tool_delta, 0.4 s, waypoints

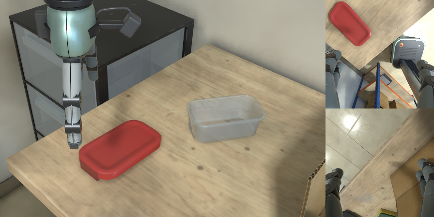R 238 370 48, 0 100 0, -6 0 100, 126, tips 0 -75 146, 12 74 147, -12 74 147. L -100 325 421, 0 100 0, 6 0 -100, 126, tips 0 75 145, 12 -74 147, -12 -74 147. Camera 548, 3 62 78, 100 -5 0

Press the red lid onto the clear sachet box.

R501501527500500500500 L500500528
